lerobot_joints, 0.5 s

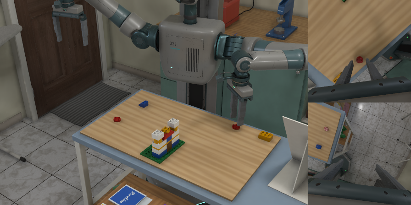R joints -5 126 31 104 -48 100 -150, 421 -431 270, 0 0 -100, 0 -100 0, 128. L joints 121 66 -106 126 -72 93 10, 454 347 53, 0 0 -100, -75 -67 0, 50. Torso joints 531. Base. Camera 1887 648 1009, -78 -36 -52, -41 91 -3
{"right_j1.pos": -5.5, "right_j2.pos": 126.0, "right_j3.pos": 31.3, "right_j4.pos": 104.5, "right_j5.pos": -48.5, "right_j6.pos": 100.3, "right_j7.pos": -149.6, "right_grip.pos": 100, "left_j1.pos": 121.2, "left_j2.pos": 65.9, "left_j3.pos": -105.8, "left_j4.pos": 125.6, "left_j5.pos": -72.5, "left_j6.pos": 93.1, "left_j7.pos": 10.3, "left_grip.pos": 39, "t1.pos": 531.2, "forward.pos": 0.0, "left.pos": 0.0, "turn_left.pos": 0.0}

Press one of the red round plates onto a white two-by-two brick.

{"right_j1.pos": -5.4, "right_j2.pos": 126.0, "right_j3.pos": 31.3, "right_j4.pos": 104.5, "right_j5.pos": -48.5, "right_j6.pos": 100.3, "right_j7.pos": -149.6, "right_grip.pos": 100, "left_j1.pos": 117.9, "left_j2.pos": 66.4, "left_j3.pos": -106.7, "left_j4.pos": 127.0, "left_j5.pos": -75.8, "left_j6.pos": 90.6, "left_j7.pos": 11.0, "left_grip.pos": 29, "t1.pos": 531.2, "forward.pos": -0.1, "left.pos": 0.0, "turn_left.pos": 0.0}
